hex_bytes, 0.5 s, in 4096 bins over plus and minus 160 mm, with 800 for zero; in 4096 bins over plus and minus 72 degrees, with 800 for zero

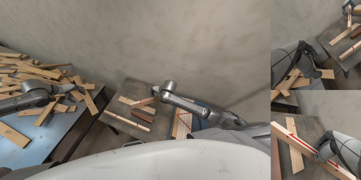R 153 662 390, -1 98 -20, -36 19 92, 14, tips 16 35 134, 24 66 136, 6 65 135, -11 63 131. L -401 553 329, 6 100 -6, -50 -2 -86, 62, tips 12 -12 134, 25 -90 136, 7 -90 136, -11 -90 131. Base. Head -10 54. Camera 804, 0 81 58, 100 0 0

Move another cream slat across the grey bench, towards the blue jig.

4B54B88B377A7853B1FFF8008008008008008007FA7F980C8008008008068007FE800800800658800800800800800800800800800800800800800800800800800
